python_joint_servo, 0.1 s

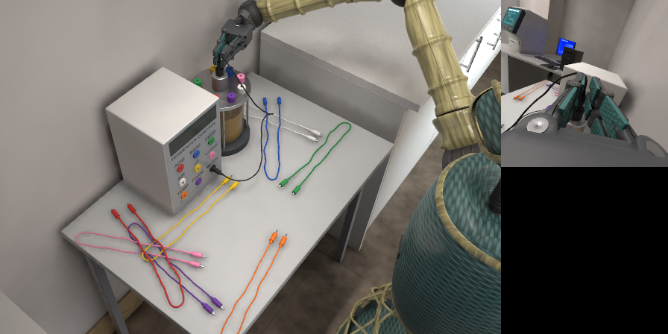R joints 139 44 13 82 47 -83 63, 806 -344 320, 7 100 1, 100 -7 1, 12. Torso joints 459. Base. Camera 357 805 1283, 19 -62 -76, -95 -31 2
arm.servo_j([2.422, 0.768, 0.227, 1.428, 0.822, -1.450, 1.101])
arm.gripper.move(0.012)
torso.move(0.459)
base.move(0.000, 0.000, 0.000)

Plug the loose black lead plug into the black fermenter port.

arm.servo_j([2.428, 0.768, 0.224, 1.427, 0.816, -1.450, 1.102])
arm.gripper.move(0.026)
